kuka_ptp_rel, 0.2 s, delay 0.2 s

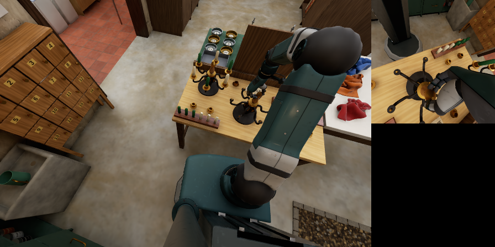R joints 11 37 96 47 -114, 558 -133 233, 13 -58 -80, -19 78 -60, 25, tips 13 28 124, 24 66 125, 7 69 124. Torso joints 736. Base. Camera -1 184 886, 43 8 -90, 17 -98 0

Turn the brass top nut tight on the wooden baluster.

PTP_REL {A1 0.67, A2 1.89, A3 -3.45, A4 2.09, A5 16.40}
GRIP(10.4)
